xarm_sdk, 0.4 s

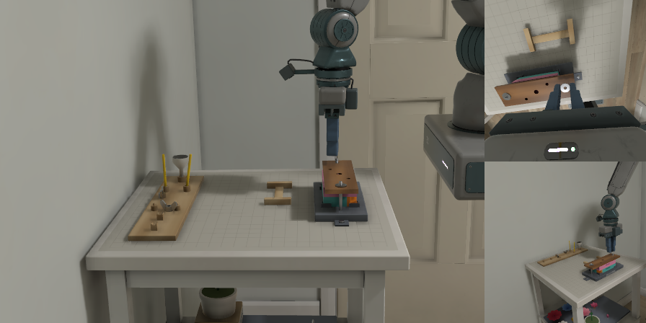R 385 142 909, 2 1 -100, -9 -100 -1, 18. Base. Camera 439 1438 1242, 9 -96 -26, -100 -8 -4
arm.set_servo_cartesian([384.6, 141.5, 908.9, -179.6, -0.8, -5.1])
arm.set_gripper_position(136)
base.move(0.0, 0.0, 0.0)

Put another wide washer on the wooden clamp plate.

arm.set_servo_cartesian([377.6, 137.9, 902.8, -179.8, -0.5, -5.1])
arm.set_gripper_position(0)
